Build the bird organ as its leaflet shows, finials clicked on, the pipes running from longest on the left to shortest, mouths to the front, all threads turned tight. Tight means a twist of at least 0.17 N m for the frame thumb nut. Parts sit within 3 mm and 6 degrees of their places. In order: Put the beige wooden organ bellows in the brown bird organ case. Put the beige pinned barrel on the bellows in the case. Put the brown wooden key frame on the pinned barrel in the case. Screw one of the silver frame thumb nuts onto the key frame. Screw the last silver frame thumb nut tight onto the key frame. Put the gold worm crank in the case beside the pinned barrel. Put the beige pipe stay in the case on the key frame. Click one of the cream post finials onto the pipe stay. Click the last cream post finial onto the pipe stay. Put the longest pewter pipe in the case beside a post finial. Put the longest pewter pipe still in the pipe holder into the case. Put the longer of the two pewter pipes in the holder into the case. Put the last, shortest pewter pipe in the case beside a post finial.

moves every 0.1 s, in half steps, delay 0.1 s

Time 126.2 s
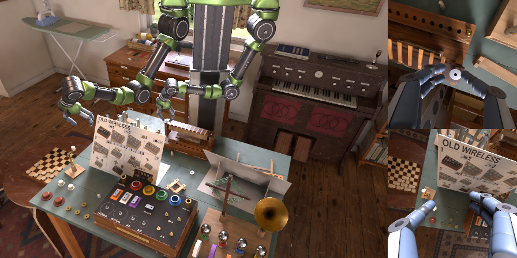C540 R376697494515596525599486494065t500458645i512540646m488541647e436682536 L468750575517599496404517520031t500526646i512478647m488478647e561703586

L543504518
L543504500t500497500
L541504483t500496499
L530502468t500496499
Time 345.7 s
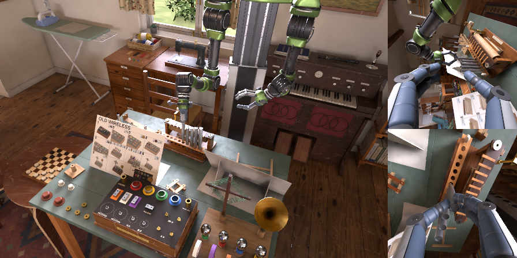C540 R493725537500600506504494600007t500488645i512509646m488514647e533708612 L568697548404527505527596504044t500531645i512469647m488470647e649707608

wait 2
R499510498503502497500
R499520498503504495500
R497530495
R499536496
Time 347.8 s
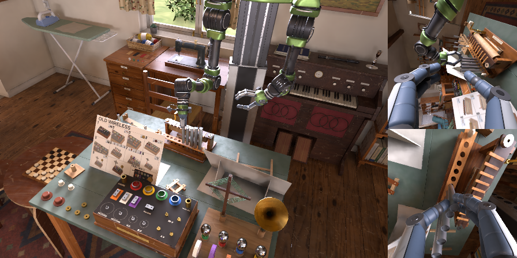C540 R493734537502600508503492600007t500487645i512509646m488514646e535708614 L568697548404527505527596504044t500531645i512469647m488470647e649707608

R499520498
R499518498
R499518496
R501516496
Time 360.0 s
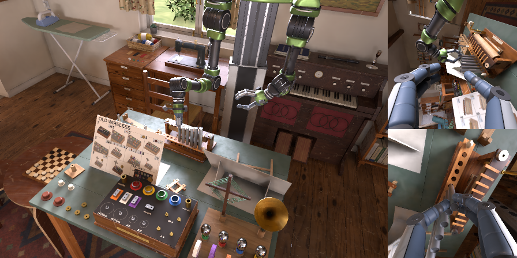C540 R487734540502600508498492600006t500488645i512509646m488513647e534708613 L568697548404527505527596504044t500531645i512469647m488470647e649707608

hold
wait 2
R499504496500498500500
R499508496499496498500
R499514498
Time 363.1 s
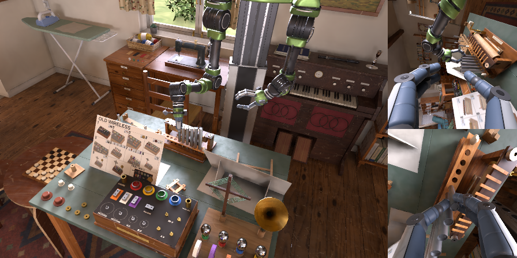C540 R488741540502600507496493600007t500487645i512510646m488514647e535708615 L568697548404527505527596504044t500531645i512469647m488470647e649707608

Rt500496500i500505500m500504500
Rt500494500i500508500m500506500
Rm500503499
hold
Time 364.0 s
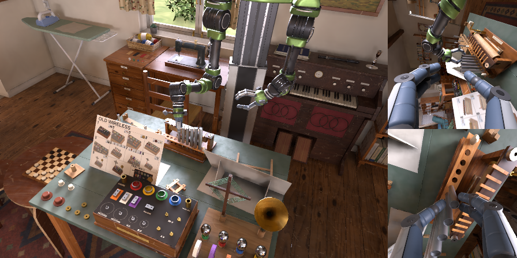C540 R488741540502600507496493600022t500479645i512519646m488519646e535708615 L568697548404527505527596504044t500531645i512469647m488470647e649707608

R494454499
R471434508
R440428519
R406440533500502502500
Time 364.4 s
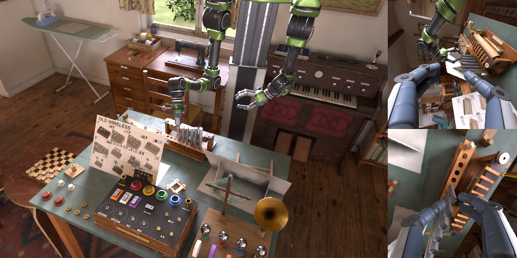C540 R485733541502600507496494600022t500479645i512519646m488519646e534708613 L569697548404527505527596504044t500531645i512469647m488470647e649707608

R379454543
R365472550500504502500
R356482552
R356490554
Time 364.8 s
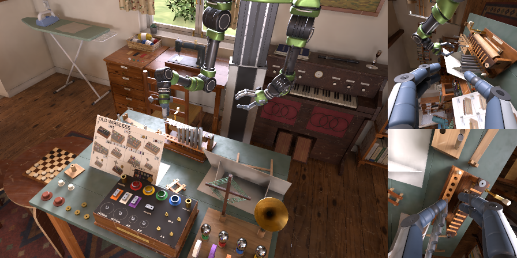C540 R465725549502600506497494600022t500479645i512519646m488519646e525707606 L568697548404527505527596504044t500531645i512469647m488470647e649707608

R356494554500502502500
R356500552
R356504552500504502500
R356510552
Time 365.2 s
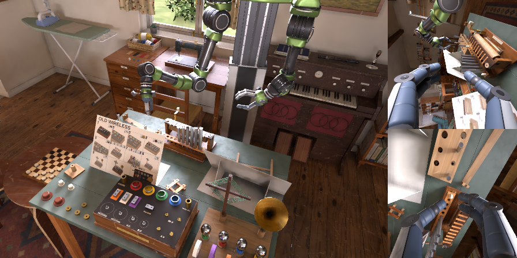C540 R440723558502600505499495600022t500479645i512519646m488519646e511704602 L568697548404527505527596504044t500531645i512469647m488470647e649707608

R356514554
R356520552500502502500
R358526553499504504500
R360536551
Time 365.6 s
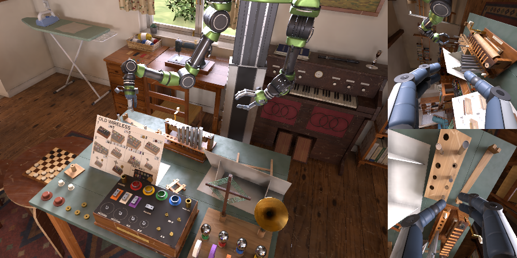C540 R415726568502600505500495600022t500479645i512519646m488519646e494698601 L568697548404527505527596504044t500531645i512469647m488470647e649707608

R367546549
R388558539501502504500
R415566529
R449564517500502502500
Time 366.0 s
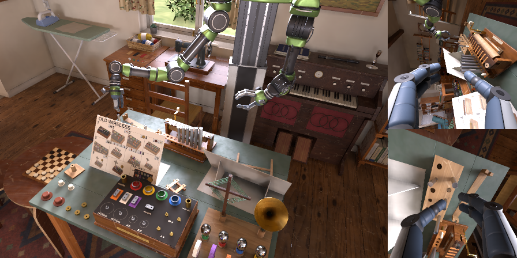C540 R394734576501600505502495600022t500479645i512519646m488519646e478688602 L568697548404527505527596504044t500531645i512469647m488470647e649707608

R476552507500502502500
R492534500
hold
hold
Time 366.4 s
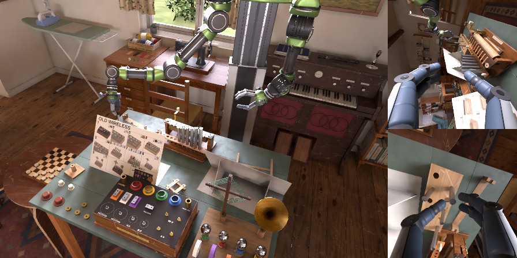C540 R389742578500600504503496600022t500479645i512519646m488519646e474685603 L568697548404527505527596504044t500531645i512469647m488470647e649707608

hold
hold
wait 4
R501500496
hold
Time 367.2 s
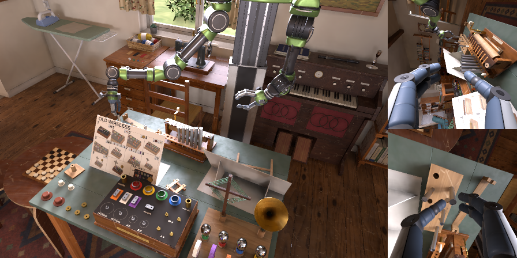C540 R389742578500600504503496600022t500479645i512519646m488519646e474685603 L568697548404527505527596504044t500531645i512469647m488470647e649707608

hold
hold
R507514497
R511524496
R511534496
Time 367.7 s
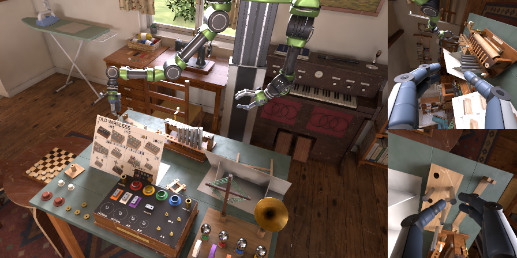C540 R390742578500600504503496600022t500479645i512519646m488519646e474685603 L568697548404527505527596504044t500531645i512469647m488470647e649707608

R507536496
R503534497
R500528498
R499518498
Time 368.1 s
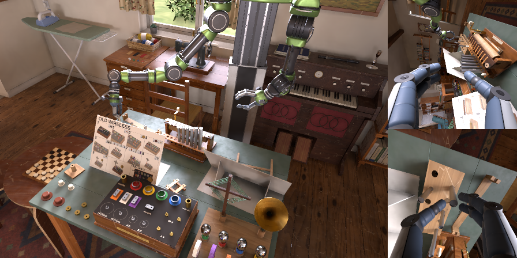C540 R391747578500600505503495600022t500479645i512519646m488519646e476686603 L568697548404527505527596504044t500531645i512469647m488470647e649707608

hold
hold
hold
Rt500505500i500495500m500496500
hold
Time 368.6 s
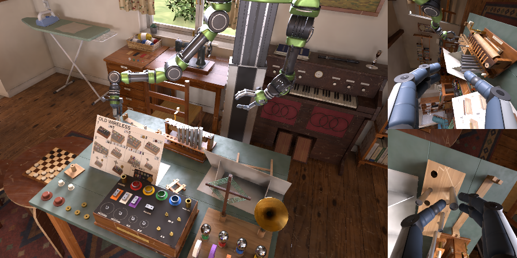C540 R391749578500600504503496600022t500480645i512519646m488519646e475686603 L568697548404527505527596504044t500531645i512469647m488470647e649707608

Rt500505500i500495500
Rt500505500i500495500m500496500
Rt500505500i500495500m500496500
Rt500505500i500495500m500496500
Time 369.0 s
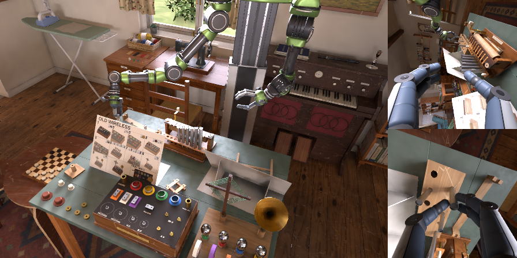C540 R391749578500600504503496600010t500486645i512513647m488514646e475686603 L568697548404527505527596504044t500531645i512469647m488470647e649707608

Rt500500499i500495500m500501500
Rt500503498i500498499m500498499
Rt500507497i500496498m500495498
hold
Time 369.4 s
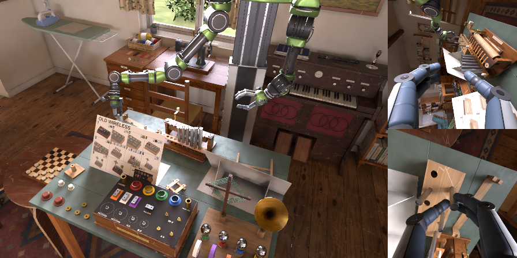C540 R391749578500600504503496600007t500487645i512510647m488514646e475686603 L568697548404527505527596504044t500531645i512469647m488470647e649707608

R499488498
R499464498m500494498
R499440498
R499428498
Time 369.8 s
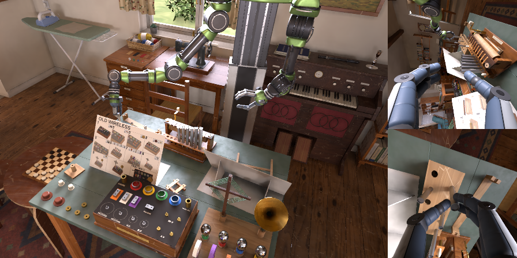C540 R391746578500600504503496600006t500489645i512510647m488514646e476686603 L568697548404527505527596504044t500531645i512469647m488470647e649707608

R508416494
R519404488
R544396480
R575398468t500507498i500495498m500493498
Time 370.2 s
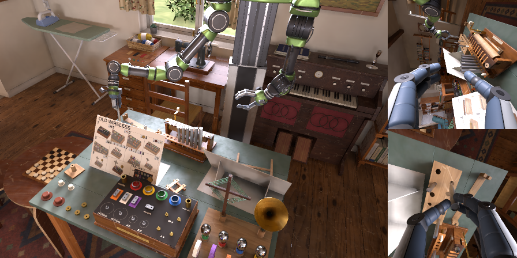C540 R393731577500600504503496600006t500489645i512510647m488514646e476687603 L568697548404527505527596504044t500531645i512469647m488470647e649707608

R604410459502500499500t500508497i500494497m500492497
R625426449
R636444446m500491497
R641458443502502499500t500508497i500495498
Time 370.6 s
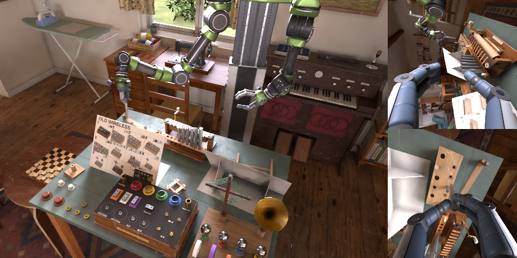C540 R410715570499600505503495600005t500489645i512509646m488514646e485693601 L568697548404527505527596504044t500531645i512469647m488470647e649707608

R643472443
R645482442
R648492440
R648500440
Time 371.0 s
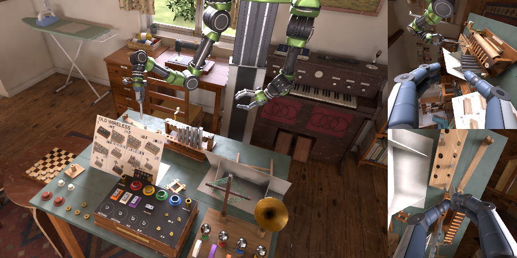C540 R435710561499600506504494600004t500489645i512509646m488513646e500700599 L568697548404527505527596504044t500531645i512469647m488470647e649707608

R648510440
R645520442
R643534443500500498500
R639552444
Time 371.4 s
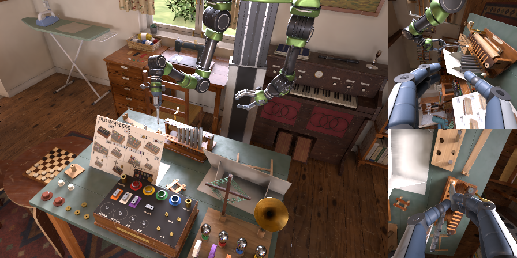C540 R460711552499600506504494600004t500489645i512509646m488514646e515705601 L568697548404527505527596504044t500531645i512469647m488470647e649707608

R618568452502502499500
R589584463
R555584476
R528572486
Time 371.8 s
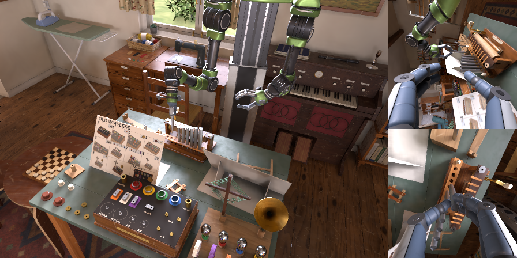C540 R479722544499600508504492600004t500489645i512509646m488514646e529707608 L569697548404527505527596504044t500531645i512469647m488470647e649707608

R510550494
hold
hold
hold
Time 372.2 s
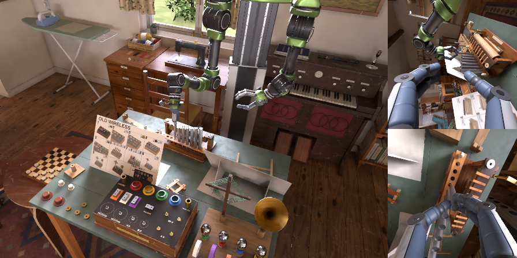C540 R482730544500600507504493600004t500489645i512509646m488514646e533708612 L568697548404527505527596504044t500531645i512469647m488470647e649707608

Ri500496499m500490496
hold
hold
hold
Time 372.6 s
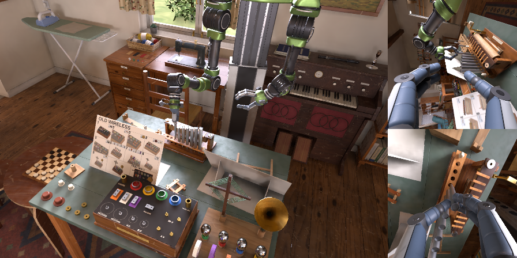C540 R482730544500600507504493600004t500489645i512509646m488513646e533708612 L568697548404527505527596504044t500531645i512469647m488470647e649707608

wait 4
R499506496
hold
hold
hold
R499506496499502498500
R499510496
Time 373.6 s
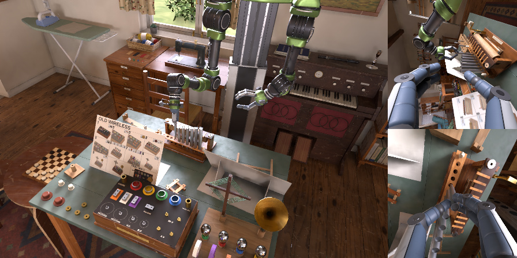C540 R482730543500600507504493600004t500489645i512509646m488513646e533708612 L568697548404527505527596504044t500531645i512469647m488470647e649707608

R499520496499502498500
R499532496
R499540496
R501542496
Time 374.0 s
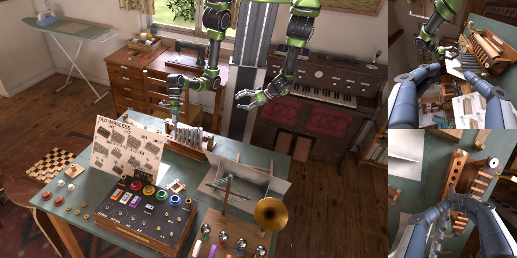C540 R481733543501600506505494600004t500489645i512509646m488513646e534708613 L568697548404527505527596504044t500531645i512469647m488470647e649707608

R500538498
R500532498
R499526498
R499520496
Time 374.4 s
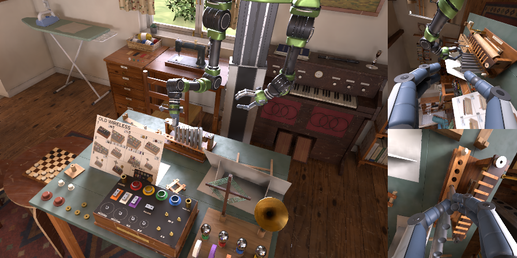C540 R482738543501600506505494600004t500489645i512509646m488513646e535708614 L568697548404527505527596504044t500531645i512469647m488470647e649707608

R499520496
R499518496
R500518498
R500518498
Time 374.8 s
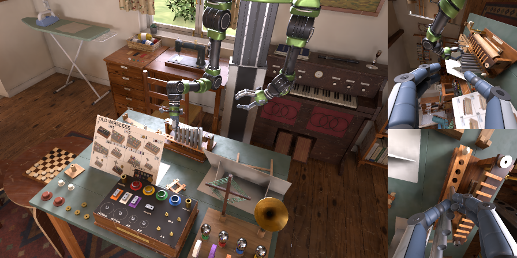C540 R481741543501600506505494600004t500489645i512509646m488513646e535708615 L568697548404527505527596504044t500531645i512469647m488470647e649707608

R500516498
R499514498
hold
hold
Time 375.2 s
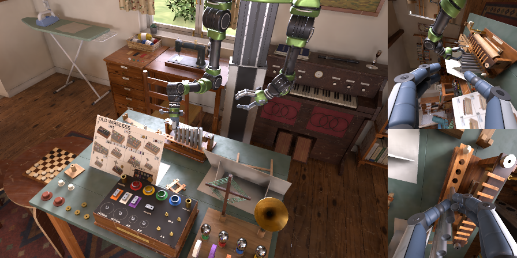C540 R482743543501600506505494600004t500489645i512509646m488513646e536708615 L568697548404527505527596504044t500531645i512469647m488470647e649707608

hold
hold
hold
hold
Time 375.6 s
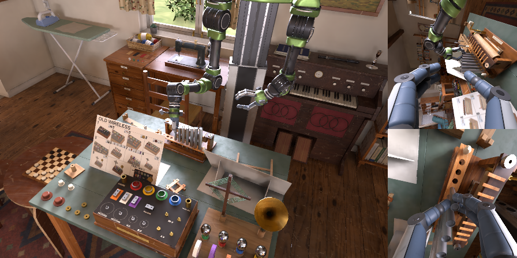C540 R481744543501600506505494600004t500489645i512509646m488513646e536708615 L568697548404527505527596504044t500531645i512469647m488470647e649707608

Rt500504498i500498499m500493497
Rt500501500i500499500m500499500
Rt500499500i500501500m500501500
Rt500498500i500503500m500503500
Rt500497500i500504500m500504500
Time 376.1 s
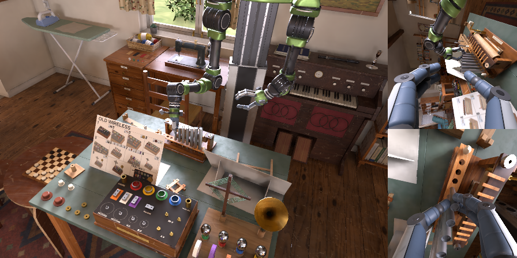C540 R481744543501600506505494600006t500488645i512509646m488514647e536708615 L568697548404527505527596504044t500531645i512469647m488470647e649707608

Rt500493500i500508500m500506500
Ri500508500
Rm500501500
Rt500498500
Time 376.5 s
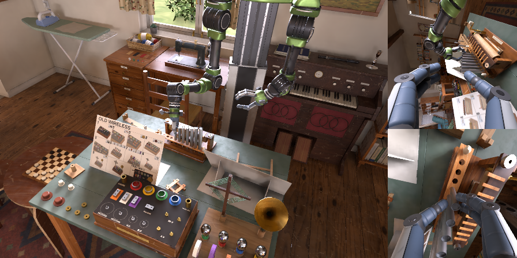C540 R481744543501600506505494600019t500482645i512516646m488520647e536708615 L568697548404527505527596504044t500531645i512469647m488470647e649707608

hold
hold
hold
R501496496
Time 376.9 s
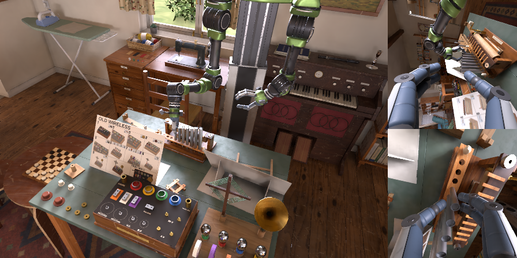C540 R481744543501600506505494600022t500480645i512519646m488519647e536708615 L568697548404527505527596504044t500531645i512469647m488470647e649707608

R501474496
R490450500
R466430506
R435428513500500500500
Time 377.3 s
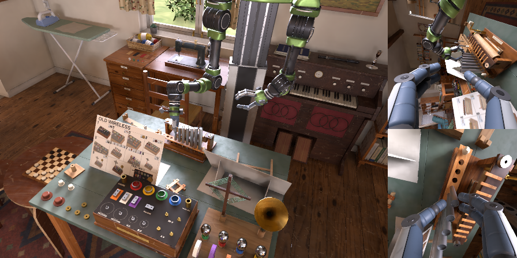C540 R481740543501600506505494600022t500480645i512519646m488519647e535708614 L568697548404527505527596504044t500531645i512469647m488470647e649707608

R400442524
R374466530500498502500
R358490534
R354510535500496502500
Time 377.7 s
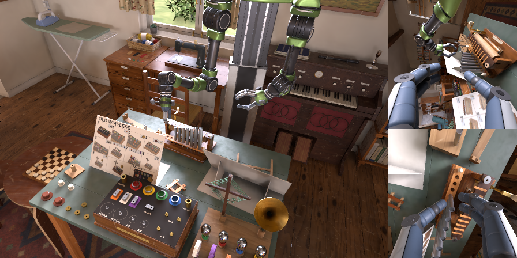C540 R467729547501600506505494600022t500480645i512519646m488519647e527707607 L569697548404527505527596504044t500531645i512469647m488470647e649707608

R358532536
R371550531
R399568526498498501500
R431572514
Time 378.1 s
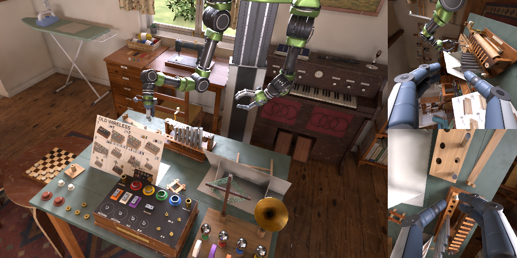C540 R443732553501600505503495600022t500480645i512519646m488519647e514705602 L568697548404527505527596504044t500531645i512469647m488470647e649707608

R463566508
R485548501
hold
R501512496
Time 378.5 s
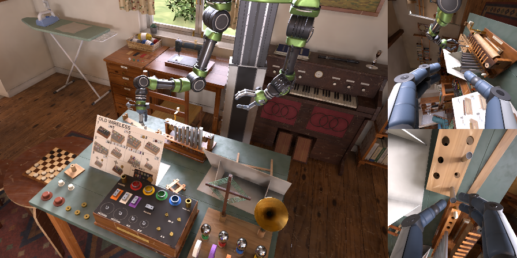C540 R434743556500600504502496600022t500480645i512519646m488519647e510704602 L568697548404527505527596504044t500531645i512469647m488470647e649707608

hold
hold
hold
hold
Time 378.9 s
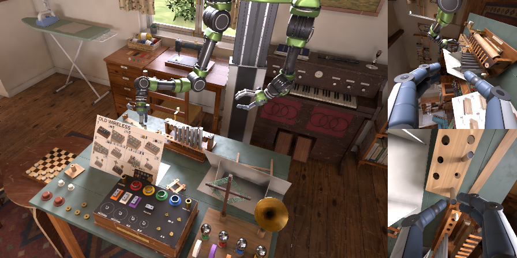C540 R434744555500600504502496600022t500480645i512519646m488519647e510704602 L568697548404527505527596504044t500531645i512469647m488470647e649707608

hold
R507514497
R513526497
R513534497
R507536497
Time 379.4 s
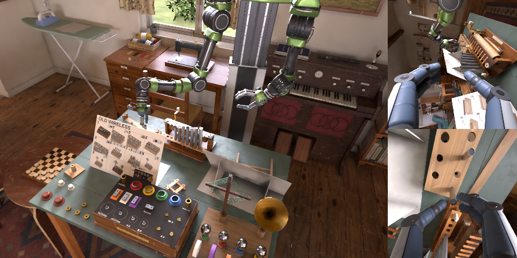C540 R435747555500600504502496600022t500480645i512519646m488519647e511704602 L568697548404527505527596504044t500531645i512469647m488470647e649707608

R502532499
R500528498
hold
hold
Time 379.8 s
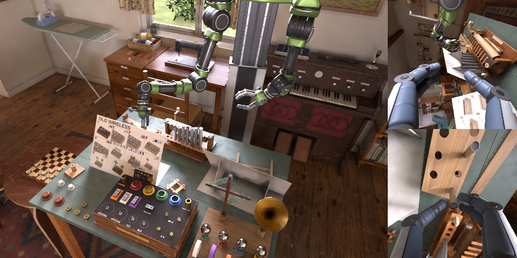C540 R436752556500600504502496600022t500480645i512519646m488519647e513705603 L568697548404527505527596504044t500531645i512469647m488470647e649707608

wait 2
Rt500505500i500496500m500495500
hold
Rt500505500i500496500m500495500
Rt500505500i500496500m500495500
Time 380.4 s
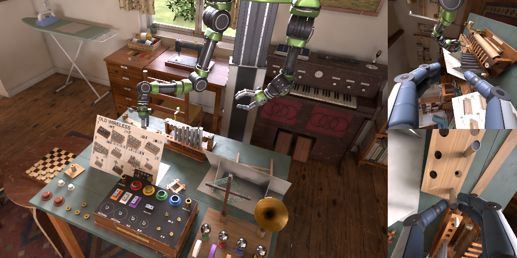C540 R436752556500600504502496600015t500483645i512517646m488516647e513705603 L568697548404527505527596504044t500531645i512469647m488470647e649707608

Rt500505500i500496500m500495500
Rt500505500i500496500m500495500
Rt500499500i500499500m500495500
Rt500503499i500498499m500498499
